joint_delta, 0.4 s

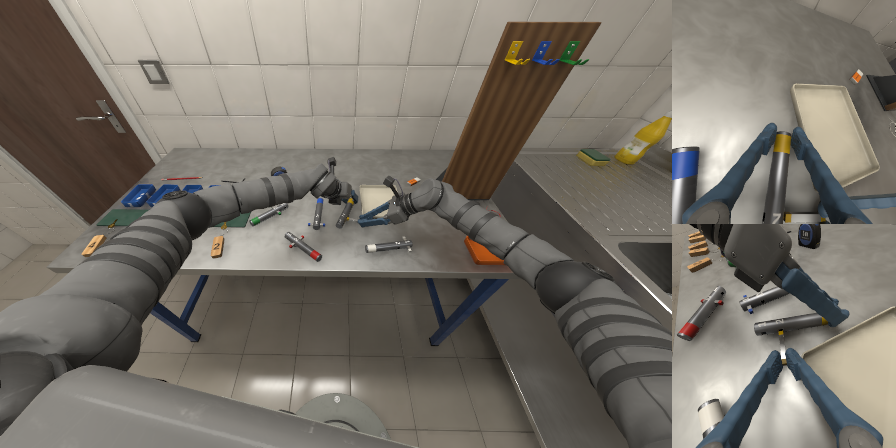R joints 64 22 -73 65 -92 61 -71, 660 27 22, 12 74 -66, 99 -16 0, 6. L joints 71 28 -85 74 -140 49 42, 764 89 27, 63 -30 -72, -16 -95 26, 23. Head 11 46. Camera 99 16 578, 68 13 -72, 19 -98 0

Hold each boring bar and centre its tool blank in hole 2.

R501500499505495493514494 L500500500500500500500488 E500500
